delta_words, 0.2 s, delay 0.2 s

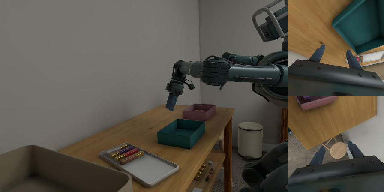R 505 172 1372, -32 92 22, -70 -39 60, 72. L 114 211 933, -36 92 -12, 10 -9 -99, 69. Base. Camera 1113, -1 15 99, 100 7 0

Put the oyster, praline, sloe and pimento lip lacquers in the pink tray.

R right 0 tipaway 0 L left 75 near 86 tipnear 2 ccw 12 B500500500
